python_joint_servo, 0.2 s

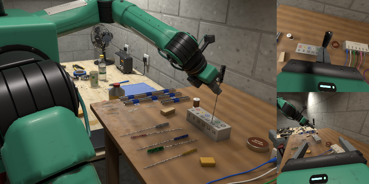R joints 7 42 24 104 -66 72 -61, 555 -421 215, 56 83 -7, 83 -55 13, 110. L joints 104 6 -105 95 -124 72 -87, 652 -108 184, 70 -9 -71, -13 -99 0, 2. Torso joints 591. Camera 18 -623 488, 51 78 -38, 84 -54 1
right.servo_j([0.117, 0.736, 0.423, 1.807, -1.145, 1.253, -1.072])
right.gripper.move(0.110)
left.servo_j([1.809, 0.098, -1.829, 1.666, -2.172, 1.262, -1.520])
left.gripper.move(0.002)
torso.move(0.591)

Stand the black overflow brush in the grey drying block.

left.servo_j([1.789, 0.071, -1.860, 1.614, -2.278, 1.227, -1.484])
left.gripper.move(0.000)
